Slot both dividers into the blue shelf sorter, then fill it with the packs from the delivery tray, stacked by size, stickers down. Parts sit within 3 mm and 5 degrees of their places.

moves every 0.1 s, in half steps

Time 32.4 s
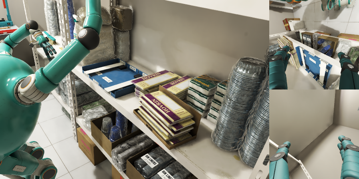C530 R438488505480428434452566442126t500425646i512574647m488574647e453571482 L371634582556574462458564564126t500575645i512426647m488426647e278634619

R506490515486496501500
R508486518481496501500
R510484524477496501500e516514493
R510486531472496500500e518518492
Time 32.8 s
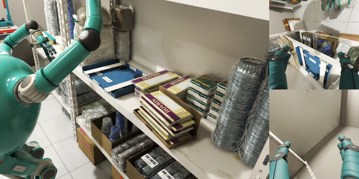C530 R439485509483419444453557432126t500425646i512574647m488574647e455573480 L371634582556574462458564564126t500575645i512426647m488426647e278634619

R512486536470496499500e517516491
R510486540466494499500e518516485
R507488545462492499500e519518483
R506492551457490499500e520520481
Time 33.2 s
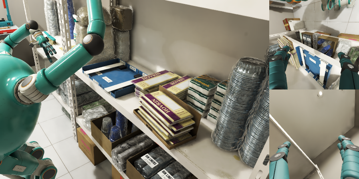C530 R441482519485408464457539418126t500425646i512574647m488574647e459576478 L371634582556574462458564564126t500575645i512426647m488426647e278634619

R504498558455490498500e521522480
R499506559455490495500e520522477
R495514562450488495500e520524472
R491524564447486493500e521526471
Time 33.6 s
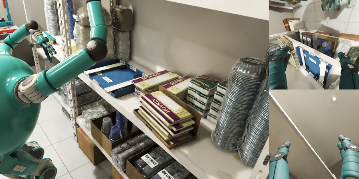C530 R442483532484401497464509407126t500425646i512574647m488574647e463581473 L371634582556574462458564564126t500575645i512426647m488426647e278634619

R483534564445486492500e519526470
R476544562443486491500e519526467
R470558561441488490500e518526469
R466570557442488488500e517526466
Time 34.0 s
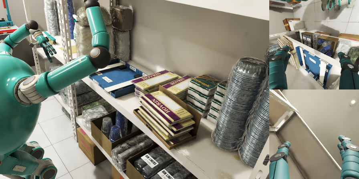C530 R437492547477409535473472408126t500425646i512574647m488574647e467587467 L371634582556574462458564564126t500575645i512426647m488426647e278634619

R463584550441488487500e514526462
R458594543439488486500e512524463
R454608534438488483500e512526463
R452616524439490482500e509524464
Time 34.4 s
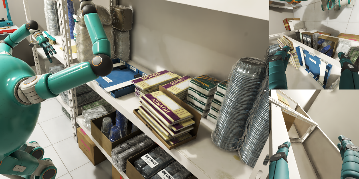C530 R428513557465435568476436427126t500425646i512574647m488574647e470592459 L371634582556574462458564564126t500575645i512426647m488426647e278634619

R457628519436492483500e509526468
R463640516435494484500
R473646512436496487500
R483648506435498489500e510530487
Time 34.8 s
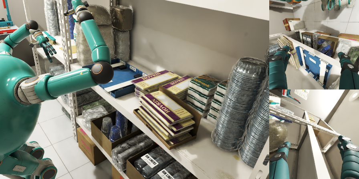C530 R420544560457476587471413461126t500425646i512574647m488574647e471597451 L371634582556574462458564564126t500575645i512426647m488426647e278634619

R492650498435500489500e511534492
R501648487438502488500e509530489
R505638475442506488500e504522484
R510632466444508489500e504522484
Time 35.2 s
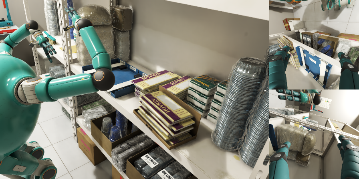C530 R420576558459520589464407504126t500425646i512574647m488574647e473603449 L371634582556574462458564564126t500575645i512426647m488426647e278634619

R515624460447510488500e503520486
R520614456450512488500e503516483
R523606451452514487500e500512488
R524592449457514487500e501514489
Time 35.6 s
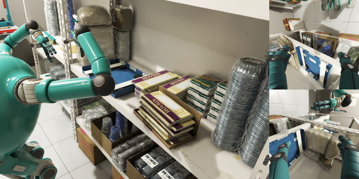C530 R424602548469554579459418540126t500425646i512574647m488574647e473607445 L371634582556574462458564564126t500575645i512426647m488426647e278634619

R524582449461514487500e501514489
R525570452465512489500e500510491
R524560454469512490500e499508493
R522550457474512490500e501510494
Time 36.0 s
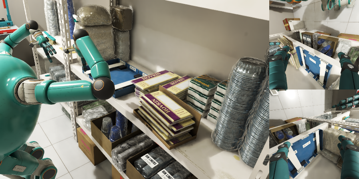C530 R430618537482575564458435563126t500425646i512574647m488574647e473610442 L371634582556574462458564564126t500575645i512426647m488426647e278634619

R519540462478510490500e498504495
R515532469482508492500e501506494
R512524475485506494500e499502497
R508516482489504496500e501502498
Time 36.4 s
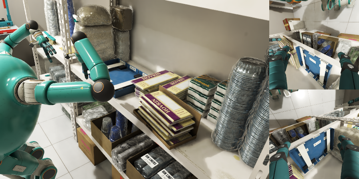C530 R433625529490583554459447574126t500425646i512574647m488574647e473611441 L371634582556574462458564564126t500575645i512426647m488426647e278634619

R505510487492504498500e501502503
R503504495
hold
hold
hold
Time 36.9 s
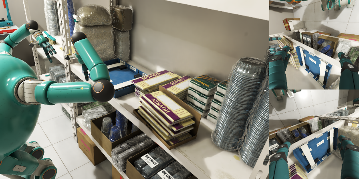C530 R434627528492585551459450577126t500425646i512574647m488574647e473611441 L371634582556574462458564564126t500575645i512426647m488426647e278634619

R498494499 L500494500
R498480499501500498500e502494508 L500480500e506488501
R498462499e502482513 L498464499e509476500
R498448499501500498500e500468512 L498450499501500498500e507462499
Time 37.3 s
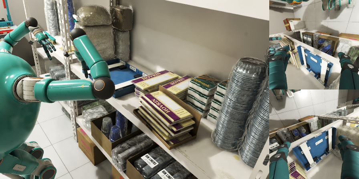C530 R434621527493585552459450576126t500425646i512574647m488574647e473609442 L371628582556574463458564564126t500575645i512426647m488426647e279631619

R498450499e500468509 L498450499e505460498
R498454499e495466504 L498452499e504458497
R500458500501500498500e495464497 L500458500e502460497
R500466500e494468494 L500466500503500499500e500468496
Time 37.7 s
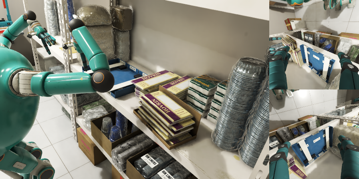C530 R434611527494585552459450576126t500425646i512574647m488574647e473601443 L370619582556574463459564564126t500575645i512426647m488426647e280622619

R498460499e491464495 L500460500e501464494
R498454499e489458491 L498454499e498456492
R500458500e485458489 L500458500e497458489
R502462501e485462489 L500464500e498462487
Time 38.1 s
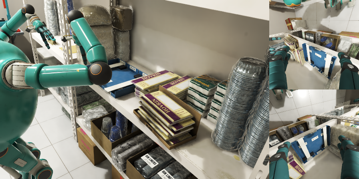C530 R433601527494585553458450576126t500425646i512574647m488574647e470592442 L370609582557574464459564565126t500575645i512426647m488426647e280613617

R503472502499500502500e483468486 L502472501497500501500e497468485
R503490504498500503500e485484489 L503488502496500503500e500482488
R504506505e494502499 L505504503e503498495
L503508504499500502500e504506500
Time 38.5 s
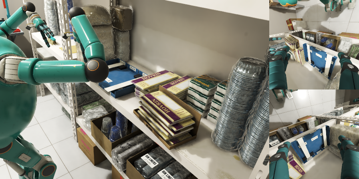C530 R434600528492585552459450576126t500425646i512574647m488574647e467589440 L371608582556574462458564564126t500575645i512426647m488426647e280609614

R502500501500500500500
hold
hold
B502499502
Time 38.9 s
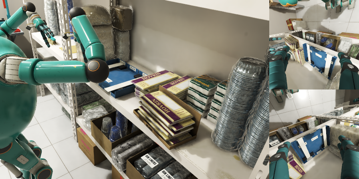C530 R434600528492585552459450576126t500425646i512574647m488574647e468589441 L371607582556574462458564564126t500575645i512426647m488426647e280610615

B510496512
B524491528
B539486543
B550483554
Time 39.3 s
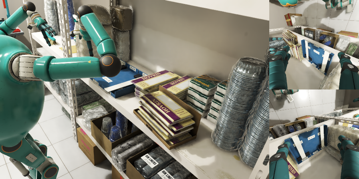C530 R441599541488585551452450572126t500425646i512574647m488574647e480589454 L373607590559574468453564560126t500575645i512426647m488426647e280610614

B554481559
B551482556
B543485548
B530489535
